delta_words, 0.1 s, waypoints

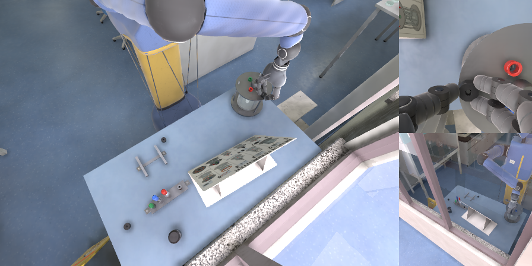R 324 729 555, 1 100 0, -43 0 90, 16, tips 0 -19 176, 15 20 178, -15 18 178. Base. Camera 922, 0 90 43, 100 0 0

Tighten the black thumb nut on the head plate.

R left 1 up 2 near 1 cw 24 close 15t500518491i500486495m500485495 B500500500
